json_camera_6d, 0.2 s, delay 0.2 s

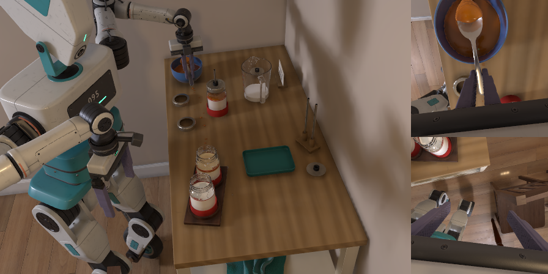R -227 147 1204, 8 73 67, -25 67 -70, 128. L -66 -259 1893, 8 74 66, 98 -18 7, 13. Base. Camera 1163, -8 -73 -67
{"right": {"position": [-0.227, 0.147, 1.204], "rotation": [0.965, 0.115, -0.236, -0.250, 0.669, -0.700], "gripper": 0.128}, "left": {"position": [-0.066, -0.259, 1.893], "rotation": [-0.171, -0.646, 0.744, 0.982, -0.176, 0.072], "gripper": 0.013}, "base": [0.000, 0.000, 0.000]}

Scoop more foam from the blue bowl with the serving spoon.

{"right": {"position": [-0.228, 0.147, 1.204], "rotation": [0.965, 0.114, -0.236, -0.250, 0.669, -0.700], "gripper": 0.128}, "left": {"position": [-0.066, -0.262, 1.891], "rotation": [-0.171, -0.651, 0.740, 0.982, -0.178, 0.070], "gripper": 0.000}, "base": [0.000, 0.000, 0.000]}
